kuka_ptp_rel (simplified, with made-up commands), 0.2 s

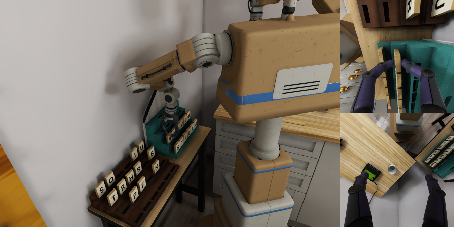R joints 126 3 -106 80 -84 38 74, 397 -101 1304, 0 0 -100, 0 100 0, 126, tips 0 -74 146, 0 74 147. L joints 44 59 -78 106 -67 -36 1, 276 387 930, 7 10 -99, 61 78 12, 15, tips 0 16 145, 0 -15 146. Torso joints 718. Base. Camera -705 515 1646, 85 -12 -51, -18 -98 -6

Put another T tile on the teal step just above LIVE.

L: PTP_REL {A1 0.95, A2 0.56, A3 0.51, A4 1.71, A5 -2.20, A6 0.42, A7 1.89}
L: GRIP(20.0)
L: SET_thumb({thumb_x 0.0, thumb_y 1.5, thumb_z 0.1})
L: SET_index({index_x 0.0, index_y -1.3, index_z 0.6})
